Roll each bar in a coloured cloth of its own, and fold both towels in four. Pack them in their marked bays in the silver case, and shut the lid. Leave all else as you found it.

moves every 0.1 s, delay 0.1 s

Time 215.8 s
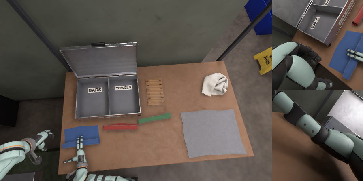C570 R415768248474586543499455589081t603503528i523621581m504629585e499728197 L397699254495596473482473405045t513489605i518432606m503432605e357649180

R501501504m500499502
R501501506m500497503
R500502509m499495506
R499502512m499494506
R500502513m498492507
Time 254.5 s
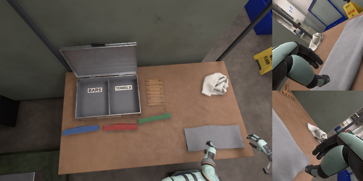C570 R669736260491595531464468588025t513521605i518558605m503558605e753687211 L606739250512594532455534417025t512479604i518442605m504442605e521685200

R513491518492493498500 L510494512493516503500
R512491517493492498500e502477497 L510495512493516502500
R510492518493491497500 L510495510493516502500
R507493520494489497500 L510496509495516503500
R503495522496487497500 L511499508496516504500
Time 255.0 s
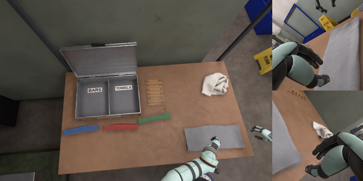C570 R675733271492599515449483584025t513521605i518558605m503558605e754675209 L612738256514598515430521431025t512479604i518442605m504442605e527671206

R499498523497486497500 L512501506497517505500
R498499524497486497500 L512502505498517505500
R498498524498486497500 L511501508499516504500e588438516
R498497524498485496500 L509499510499515505500e588454510
R498498523498485496500 L508498507498516506500e563482506
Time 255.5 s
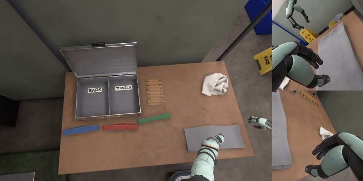C570 R675732284494600507428491569025t513521605i518558605m503558605e747672216 L618739262510599507411512456025t512479604i518442605m504442605e555646215

R496498523498485497500 L508501505498517505500e539501507
R495498523498486497500 L508502506498516505500e526508507
R495498521498487497500 L507503505498514504500e519513508
R496499516498489498500 L507502504498512504500e515513507
R498499510499493498500 L505500502498508503500
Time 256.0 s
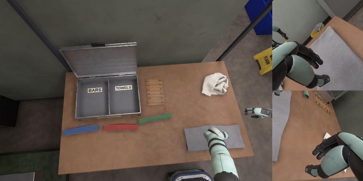C570 R674732297499600501412499547025t513521605i518558605m503558605e735678226 L623740265502600501401502484025t512479604i518442605m504442605e576643218

R499498505500496499500 L503499500499505501500
R499498501
L500498499501500500500
hold
L499499499
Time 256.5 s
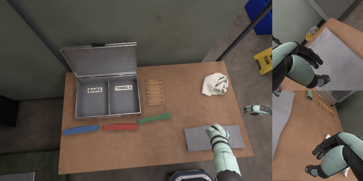C570 R673732300499600500409500542025t513521605i518558605m503558605e731680229 L624741266500600500400500491025t512479604i518442605m504442605e579645219

Lt500503500i500497500m500497500
L499500499t500508500i500491500m500492500e498504502
L500501499t500514500i500486500m500486500e495505502
L500502498t500514500i500486500m500486500e496508504
L501505498500501500500e497511505
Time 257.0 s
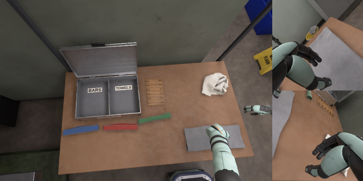C570 R673732300500600500409500542025t513521605i518558605m503558605e730680229 L625741266500600500400500491044t512488605i518432605m504432605e578646219

L501506499e499511505
L501507498500501500500e498510504
L502508497e498512505
L502508498e499511504
L501508498e498511504
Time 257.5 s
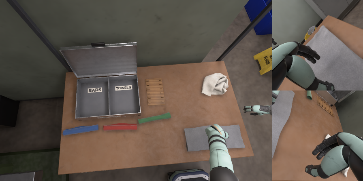C570 R673732300500600500409500542025t513521605i518558605m503558605e731680229 L626746266499600500400499492057t512496604i518426605m504425605e577650221

L500507499e498512505
L499506499e498511504
L500507498e498510503
L500506499e498510503
L499505499e497510503
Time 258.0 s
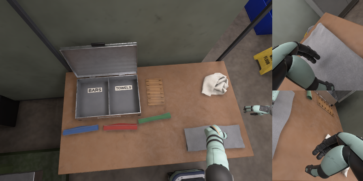C570 R673732300500600500409500542025t513521605i518558605m503558605e731680229 L626751266499600500400499492058t512496604i518426605m504425605e575655223

L499505499e498510503
L500504499e498510503
L499504498e497508502
L499503499e500507502
L499503499e503506502
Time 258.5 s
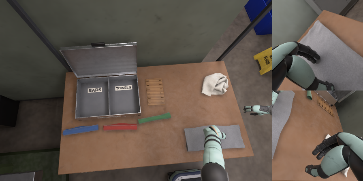C570 R673732300500600500409500542025t513521605i518558605m503558605e731680229 L626754266499600500400499492058t512496604i518426605m504425605e573658224

L499503498e503506502
L499503498e500507502
L500502499e500507502
L499502499e502506502
L499502499t501500500e502506502
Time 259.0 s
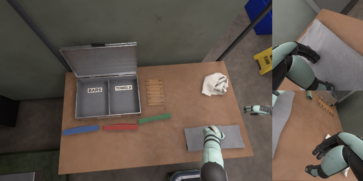C570 R673732300500600500409500542025t513521605i518558605m503558605e731680229 L626756266500600500400500492058t512496604i518426605m504426605e573660224

Li500499500e500505501
L499501499500500501500
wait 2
Lt501497500i500503500m500503500
L499502498t500494500i500505500m500505500
hold
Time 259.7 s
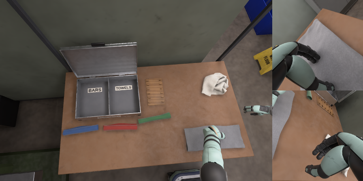C570 R673732300500600500409500542025t513521605i518558605m503558605e731680229 L626756266499600500400499492057t513495604i518426605m504426605e573660224

Li500506500m500505500
Lt500495500i500506500m500505500
R499498499 Lt500495500
Lt500495500i500506500m500504500
Lt500495500m500504501
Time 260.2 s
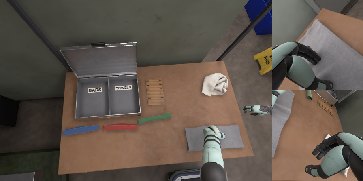C570 R673732300500600500409500542025t513521605i518558605m503558605e731680229 L626756266499600500400499492047t512491604i518431605m504431605e573660224

Li500505500m500504501
Lt500495500i500505500m500504500
Li500505500m500505500
Lt500496500i500505500m500505500
Lt500496500i500505500
Lt500495500i500505500m500504500
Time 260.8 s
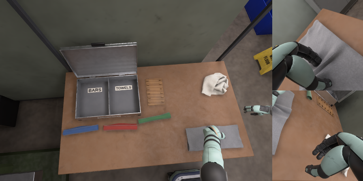C570 R673732300500600500409500542025t513521605i518558605m503558605e731680229 L626756266499600500400499492039t512487604i518436605m504436605e573660224

Li500505500m500504500
Lt501495500i500505500m500504500
Lt501495500i500505500m500504500
Lt501495500i500505500m500504500
Lt500495500i500505500m500504501
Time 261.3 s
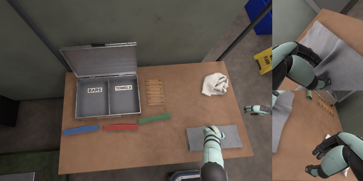C570 R673732300500600500409500542025t513521605i518558605m503558605e731680229 L626756266499600500400499492030t512484605i518441605m504441605e573660224

Lt500494500i500506500m500504501
Lt500494500i500506500m500504501
Lt500494500i500506500m500505500
Lt500493500i500507500m500506500
Lt500493499i500507499m500506499
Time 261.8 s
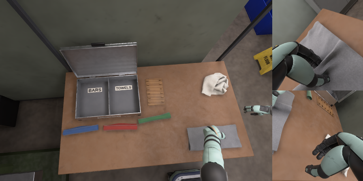C570 R673732300500600500409500542025t513521605i518558605m503558605e731680229 L626756266499600500400499492020t512479605i518447606m504447606e574660224

Lt500492499i500508499m500506500
Lt501496499i500508499m500506500
Li500502499
Lt501495499i500503499m500502499
Lt501490498i499506498m500502498
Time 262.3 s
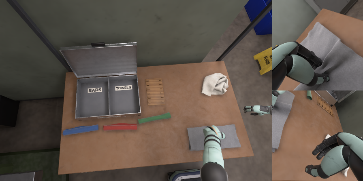C570 R673732300500600500409500542025t513521605i518558605m503558605e731680229 L627756266499600500400499492013t512478605i518452606m504452606e574660224

Lt501486497i499509498m500503498
Lt501485496i499510497m500504498
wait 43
L499501499t502484495i499510496m500505498
L499499499t502483495i499511496
L498495499
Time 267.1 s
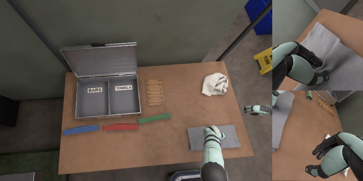C570 R673732300500600500409500542025t513521605i518558605m503558605e731680229 L627756266499600500400499492009t512475605i518454606m504453605e574660224

L498491498500500499500m500505498
L499488498
L500485499500500499500
L500484498500501499500
L499484498500500498500m500506498
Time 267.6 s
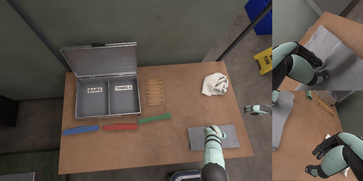C570 R673732300500600500409500542025t513521605i518558605m503558605e731680229 L626751266500600500400500492008t513474605i518454606m504453605e573656223

L499482499500500497500
L499481499500500497500
L498480499500499496500t502483495
L499479499500499496500i499511495
L499479499500500496500
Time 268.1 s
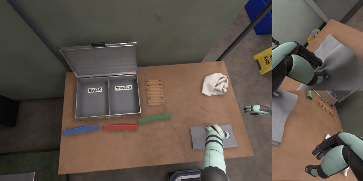C570 R673732300500600500409500542025t513521605i518558605m503558605e731680229 L626742266505600500400505492008t512474605i518454606m503453606e569651221

L499479498500500496500
L499478499501499496500
L499479499501499496500
L498479498500499495500
L499479498500499494500
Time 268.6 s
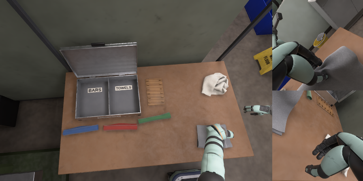C570 R673732300500600500409500542025t513521605i518558605m503558605e731680229 L626730266513599502401513491008t512474605i518454606m503453606e564646217

L499479499501499493500t502484495
L498479499501499493500
L498481499500499494500
L499484498500499495500
L500488498500499497500
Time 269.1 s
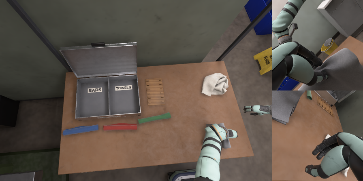C570 R673732300500600500409500542025t513521605i518558605m503558605e731680229 L626720266524597503404524489008t512473605i518454606m503453606e557643214

L500493499500499498500
L499496499
hold
hold
hold
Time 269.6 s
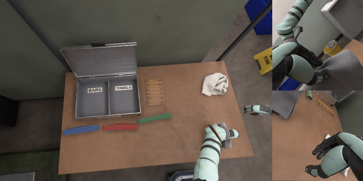C570 R673732300500600500409500542025t513521605i518558605m503558605e731680229 L626716266527596503405527488007t512473605i518454606m503453606e556642213

hold
hold
hold
hold
hold
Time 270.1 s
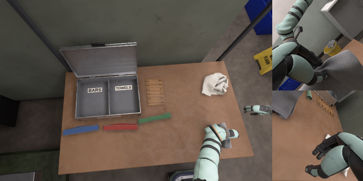C570 R673732300500600500409500542025t513521605i518558605m503558605e731680229 L626716266527596503405527488007t512473605i518454606m503453606e556642213

hold
hold
hold
hold
hold
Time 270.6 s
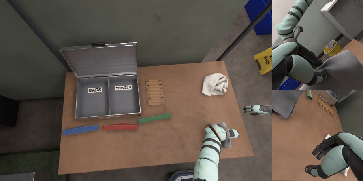C570 R673732300500600500409500542025t513521605i518558605m503558605e731680229 L626716266527596503405527488007t512473605i518454606m503453606e556642213

L497499499500500499500
L494501498
L490503497501500498500
L486505497501500496500
L481506497501500495500
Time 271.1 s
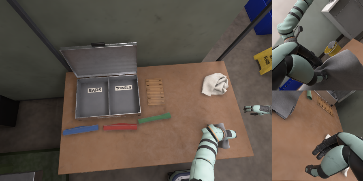C570 R673732300500600500409500542025t513521605i518558605m503558605e731680229 L624718265529596504405529488007t512473605i518454606m503453606e553644213

L479507497500500495500
L479507497500500495500
L479506497501500496500
L479506497500500497500
L478506497500500497500
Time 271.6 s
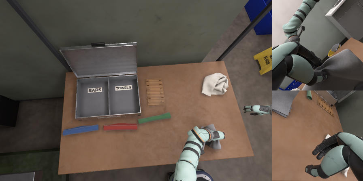C570 R673732300500600500409500542025t513521605i518558605m503558605e731680229 L612722264537593505408538488007t512473605i518453606m503453606e542650210

L478505497
L478504497500500498500
L479505497500500498500
L479504497500500498500e492507497
L479504497500500498500e494505497
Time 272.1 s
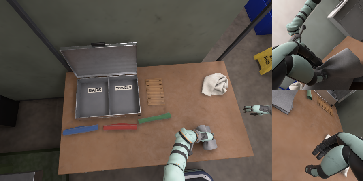C570 R673732300500600500409500542025t513521605i518558605m503558605e731680229 L600726263541591505410542488007t512473605i518453606m503453606e534655207

L479505497501500498500e492507496
L479506497501500498500
L478504497500500498500
L479506496500501498500
L479506497500500498500
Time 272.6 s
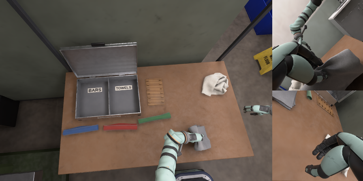C570 R673732300500600500409500542025t513521605i518558605m503558605e731680229 L589729262544589506411545488007t512473604i518453606m503453606e528658204

L480506497500500498500
L480507496501500498500
L480507497501500498500
L480506497500500498500
L480506497500500498500
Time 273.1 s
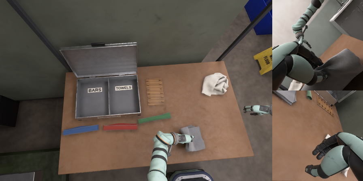C570 R673732300500600500409500542025t513521605i518558605m503558605e731680229 L577734261548587506413549489007t512473604i518453606m503453606e524663201

L479507497500500498500
L480507497500500498500
L480507496
L480507496501500498500
L480507497
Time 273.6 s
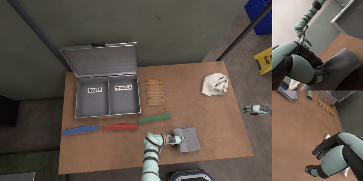C570 R673732300500600500409500542025t513521605i518558605m503558605e731680229 L565738260551586506415552489007t512473604i518453606m503453606e521669199

L480507497500500498500
L481507496
L481508496500500499500e502511504
L481508497500500498500
L481508497501500498500
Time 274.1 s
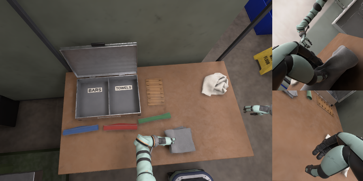C570 R673732300500600500409500542025t513521605i518558605m503558605e731680229 L555743258554584507417554489007t512472604i518453606m503452606e520675199

L481508496
L482507496500500499500
L483507497500500498500
L484506497
L485505497
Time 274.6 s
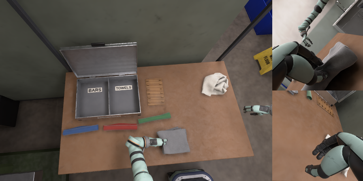C570 R673732300500600500409500542025t513521605i518558605m503558605e731680229 L543748257557582507419557490007t512472604i518453606m503452606e520683199

L486504497
L487504497
L488503497
L491502497
L494501498
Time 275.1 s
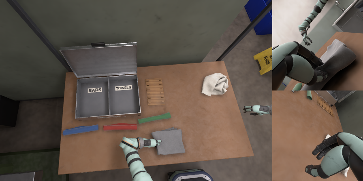C570 R673732300500600500409500542025t513521605i518558605m503558605e731680229 L535751256557582507419557490007t512472604i518453606m503452606e521690200

L497500498
L499499498
hold
hold
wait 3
L502497498
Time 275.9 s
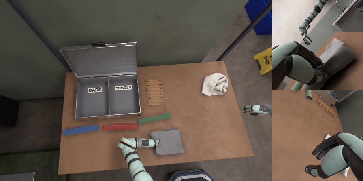C570 R673732300500600500409500542025t513521605i518558605m503558605e731680229 L534752256557582507419557490007t512472604i518453606m503452606e522693200

hold
hold
L502498499
hold
L501499498t502487496i499510496m500505497
L500501498t501496499i500500499m500497499
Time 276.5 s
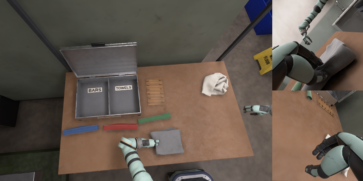C570 R673732300500600500409500542025t513521605i518558605m503558605e731680229 L534752256557582507419557490007t512472604i518453606m503452606e522692200

L500501498t501507500i500489500m500489499
Lt501511500i500486499m501488499
Lt501511500i500487499m501488499
Lm500494500
Lt500502500i500497500
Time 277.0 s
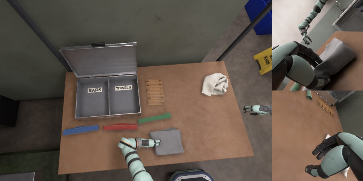C570 R673732300500600500409500542025t513521605i518558605m503558605e731680229 L533753256557582507419557490031t513482605i518439605m504439605e522694201

hold
Li500501500
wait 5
L500498498
L499498498500500501500
L497497498500500503500
L494497498500500504500
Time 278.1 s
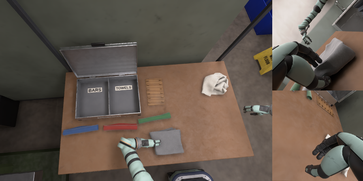C570 R673732300500600500409500542025t513521605i518558605m503558605e731680229 L533753256556582507418557490033t513483605i518438605m503438606e522694201

L493497498499500505500
L492496498499500506500
L492494498500500506500
L492493497499500507500
L493488497499500508500
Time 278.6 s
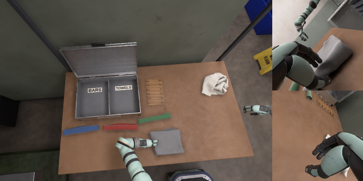C570 R673732300500600500409500542025t513521605i518558605m503558605e731680229 L528752256548587506413549489033t513483605i518438605m503438606e521691200

L494482498499500509500
L497479498499499510500
L500478498499499509500e492475489
L503475498499498508500e491477487
L506473499499497508500
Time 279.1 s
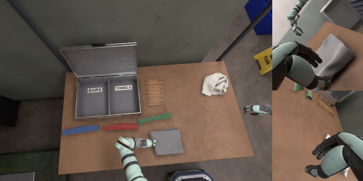C570 R673732300500600500409500542025t513521605i518558605m503558605e731680229 L524744255533594505406533488033t513483605i518438605m503438606e517677196

L507474499499498507500
L506478499499498505500
L504484499499499503500
L503490499499499502500
hold
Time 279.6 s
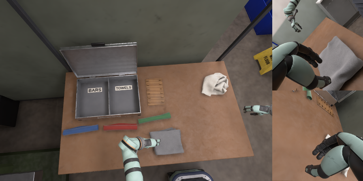C570 R673732300500600500409500542025t513521605i518558605m503558605e731680229 L527733255521598504404522483033t513483605i518438605m503438606e515665189

L501497499
L501498499
hold
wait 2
L502498500
L505498505503500500500
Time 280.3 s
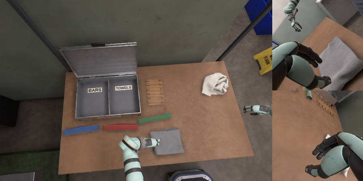C570 R673732300500600500409500542025t513521605i518558605m503558605e731680229 L527732255521598504404521482033t513483605i518438605m503438606e515664189

L512497514506500500500
L520496524510500500500
L529495534514499499500
L537492543517497497500
L545488550519494496500
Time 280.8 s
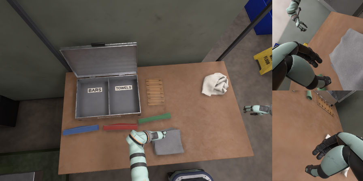C570 R673732300500600500409500542025t513521605i518558605m503558605e731680229 L537731269522595521404525485033t513483605i518438605m503438606e517666193

L552484554521492495500e515508521
L558479556521489493500e518508523
L562475555520485491500e519511523
L562474552517482490500e520515522
L561473546512479488500e523516524
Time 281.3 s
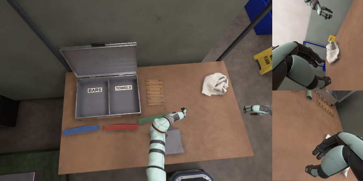C570 R673732300500600500409500542025t513521605i518558605m503558605e731680229 L567720302524578557412543478033t513483605i518438605m503438606e525670204

L557476538506477487500e524517522
L553481529500475487500e525517520
L549488518493476488500e526514518
L546496506486478490500e527513517
L545501495481480492500e528512516
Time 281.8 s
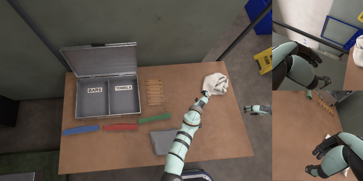C570 R673732300500600500409500542025t513521605i518558605m503558605e731680229 L596711319514576564440558444033t513483605i518438605m503438606e538676215

L545507483476484495500e528508514
L544511472474488498500e528504513
L542511464474493501500e527501511
L539508458474497504500e527499509
L534506455476500506500e525500508
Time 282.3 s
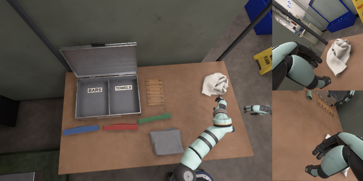C570 R673732300500600500409500542025t513521605i518558605m503558605e731680229 L620717305506596526460526412033t513483605i518438605m503438606e552679222

L529504455479503507500e522500506
L523502459481504507500e520500505
L518499465484505506500e517500504
L513498471488505505500e513501503
L508497479492504504500e510501502
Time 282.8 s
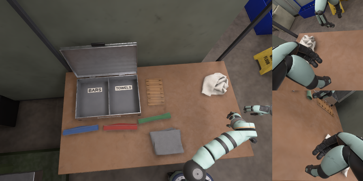C570 R673732300500600500409500542025t513521605i518558605m503558605e731680229 L634720283495599491453489412033t513483605i518438605m503438606e562678225

L504497488495503502500
L501498494
L499498498500500500500
hold
hold
hold
